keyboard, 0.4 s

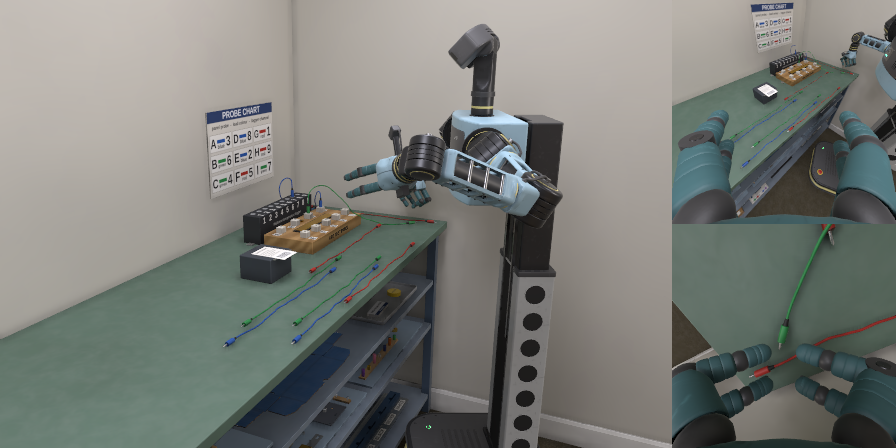R 298 625 2328, -1 100 0, -61 -1 79, 20, tips 19 -18 109, 19 18 109, -19 19 109, -19 -19 109. L 92 292 1298, -31 40 86, 94 0 33, 112, tips 19 66 131, 19 -66 131, -19 -66 131, -19 66 131. Base. Camera 685, 0 28 96, 100 0 0

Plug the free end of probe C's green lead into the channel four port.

R> a16 f23 s9 e8 l1 x11 thumb 0 5 0 index 0 -6 0 middle 0 -5 -1 ring 0 5 0
